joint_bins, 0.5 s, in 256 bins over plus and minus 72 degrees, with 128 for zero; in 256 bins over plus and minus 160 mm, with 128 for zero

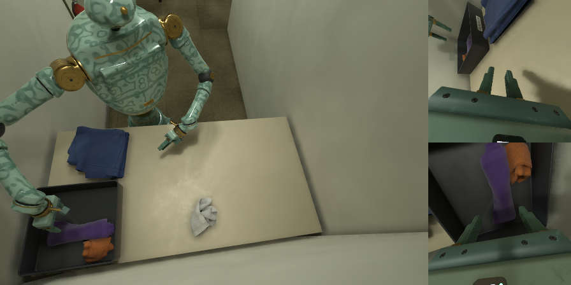R joints 25 87 -36 88 102 -78 -31, 390 -606 192, 16 -12 -98, 81 -55 20, 80. L joints 38 23 -68 94 97 -50 -120, 355 -84 112, -8 -85 -52, -15 52 -84, 25. Torso joints 414. Base. Camera 811 -253 1186, -25 34 -90, 66 74 10

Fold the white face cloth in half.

128 128 128 128 128 128 128 186 128 128 128 128 128 128 128 57 128 146 155 128
